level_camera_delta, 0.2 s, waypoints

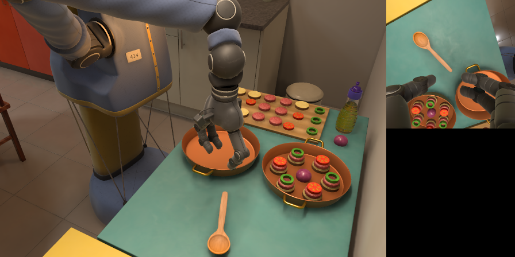R 70 566 663, 0 100 0, -57 0 82, 51, tips 0 -43 171, 15 30 160, -15 30 160. Base. Camera 729, 0 59 81, 100 0 0

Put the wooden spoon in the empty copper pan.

R504506480499474500487t500512488i500498500m500498500 B500500500
